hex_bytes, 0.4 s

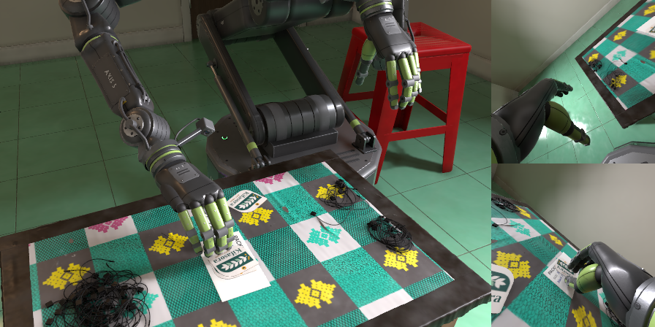R -43 478 497, 29 88 -37, 54 -47 -70, 13, tips 15 32 125, 20 61 125, 4 61 125, -13 61 121, -27 63 109. L 255 348 778, 0 100 0, -39 0 92, 96, tips 15 12 123, 21 -106 124, 4 -106 125, -13 -107 122, -28 -104 102. Camera 901, 0 55 83, 100 0 0

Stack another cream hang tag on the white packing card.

7E27537D4A3C80180DDCF800800800800800800800800800800800800800800800801800800800800801000800800800800800800800800800800800800800800800
